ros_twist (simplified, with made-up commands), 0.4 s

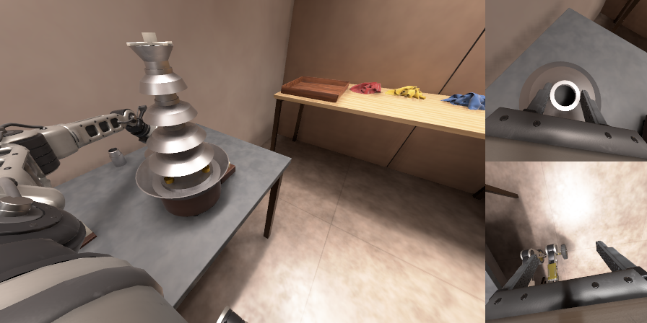R 387 -309 254, 0 0 -100, 0 -100 0, 110. L 476 698 85, 62 19 -76, 29 -96 -1, 55. Base. Head 31 38. Camera 114 45 466, 67 41 -61, 52 -85 0

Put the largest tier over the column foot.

right_twist: {linear: {x: 0.000, y: 0.000, z: 0.000}, angular: {x: 0.00, y: 0.00, z: 0.00}}
right_gripper: {position: 0.110}
left_twist: {linear: {x: 0.015, y: -0.022, z: 0.214}, angular: {x: -0.01, y: 0.01, z: -0.06}}
left_gripper: {position: 0.045}
cmd_vel: {linear: {x: 0.000, y: 0.000}, angular: {z: 0.000}}
head: {pan: 0.00, tilt: 0.00}
